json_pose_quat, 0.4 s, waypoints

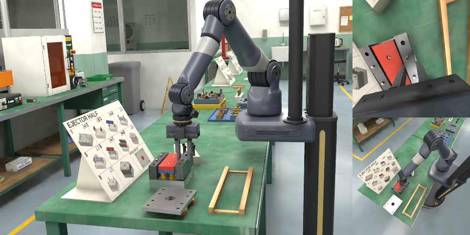R 325 398 101, 0 -1 -100, -100 1 0, 28. Base. Camera 5 1712 531, 25 -95 -21, -97 -24 -5
{"arm": {"position": [0.325, 0.398, 0.101], "rotation": [0.003, 0.702, -0.712, 0.005], "gripper": 0.028}, "base": [0.000, 0.000, 0.000]}

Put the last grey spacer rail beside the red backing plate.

{"arm": {"position": [0.324, 0.398, 0.102], "rotation": [0.003, 0.702, -0.712, 0.004], "gripper": 0.037}}
